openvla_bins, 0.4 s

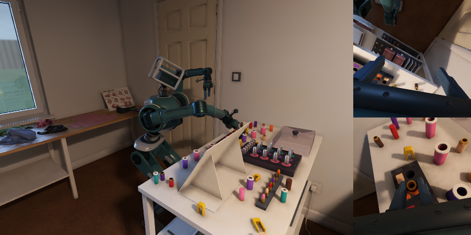R 452 82 1462, 62 48 62, 60 22 -77, 23. L 260 -179 1644, 3 95 30, 39 -29 88, 110. Base. Camera 603, -3 -95 -30

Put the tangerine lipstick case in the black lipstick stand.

132 130 128 128 128 128 31 128 128 128 128 128 128 255 128 128 128
